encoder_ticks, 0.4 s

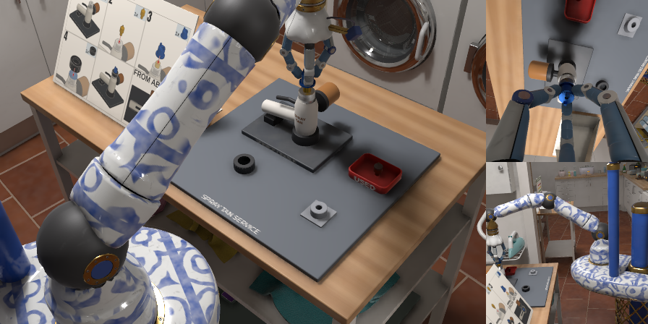R joints -14 51 42 61 -32 79 -136, 548 325 1036, 0 0 -100, -100 -10 0, 20, tips 0 -19 146, 15 9 146, -15 8 146. Torso joints 570. Base. Camera 88 -527 1699, 25 69 -68, 92 -39 -5
1892,2629,2523,2737,1686,2944,505,20,0,-19,146,15,9,146,-15,8,146,570,0,0,2048

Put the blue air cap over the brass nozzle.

1894,2639,2518,2757,1680,2916,511,4,0,-12,143,7,4,142,-7,5,142,570,0,0,2048
